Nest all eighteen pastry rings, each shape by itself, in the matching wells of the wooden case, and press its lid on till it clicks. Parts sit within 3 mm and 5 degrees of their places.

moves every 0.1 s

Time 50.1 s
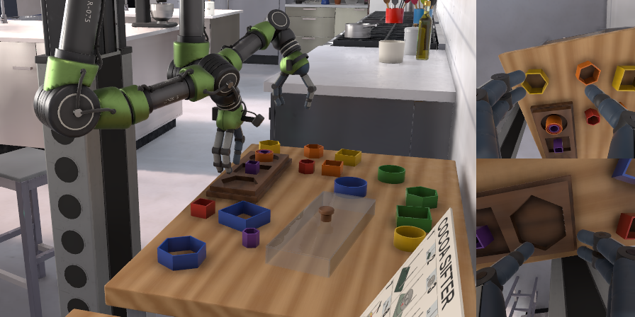C517 R494607589499600501460500408053t500464646i512535646m488535647e416558525 L542590690500600500584500446074t500546646i512455647m488455647e469562642

R472506442500504499500
R472507442499504500500
R474509447499504500500
R477509453499504500500
R482509465
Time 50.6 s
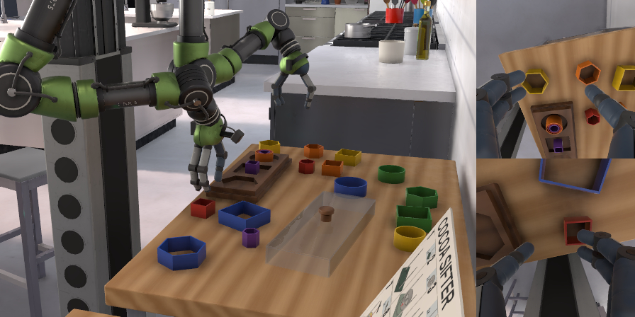C517 R483610566500600501454501411053t500464646i512535646m488535647e392548528 L542590690500600500584500446074t500546646i512455647m488455647e469562642

R487507475499502500500
R493505486
hold
hold
hold
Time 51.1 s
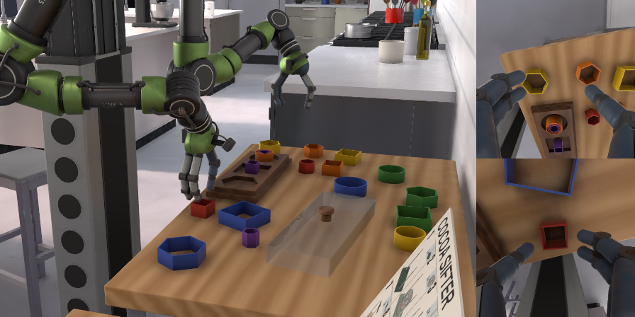C517 R480612559500600500453500412053t500464646i512535646m488535647e386546536 L542590690500600500584500446074t500546646i512455647m488455647e469562642

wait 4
R500500500
hold
hold
R501507501
R501514501
R501519501
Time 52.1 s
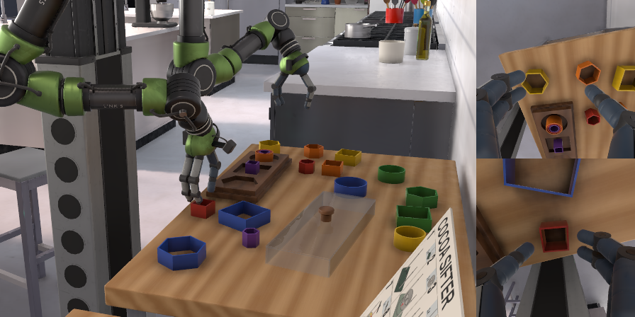C517 R480614560500600500453500412053t500464646i512535646m488535647e387546535 L542590690500600500584500446074t500546646i512455647m488455647e469562642

R500519501t500501500
R500515500t500505499i500497500m500497500
R499510500t500502500i500498500m500498500
Rt500505499i500496499m500495499
Rt500499500i500499500m500499500
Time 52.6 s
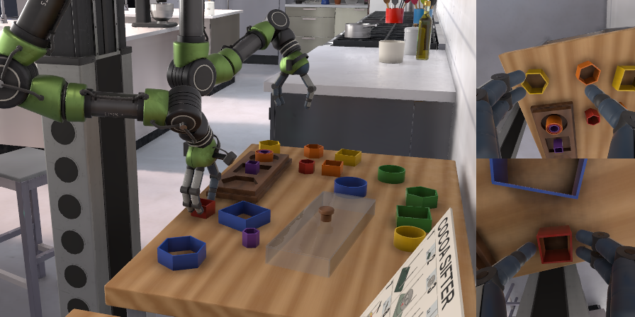C517 R480620560500600500453500412048t500467645i512533646m488532647e388547535 L542590690500600500584500446074t500546646i512455647m488455647e469562642

Rt500499500
Rt500503500i500497500m500497500
Ri500495500m500495500
Rt500505500
Rt500504500i500496500m500495500
Rt500501500i500500501m500499500
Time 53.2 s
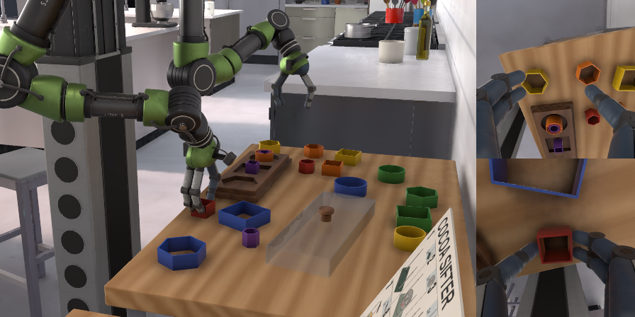C517 R480620560500600500453500412039t500472645i512528646m488527647e388547535 L542590690500600500584500446074t500546646i512455647m488455647e469562642

Rt500510497i500492498m500492498
Rt500520494i500485496m500485496
Rt500523491i500482494m500481494
R500499500t500520493i500484495m500483495
R500491500t500519494
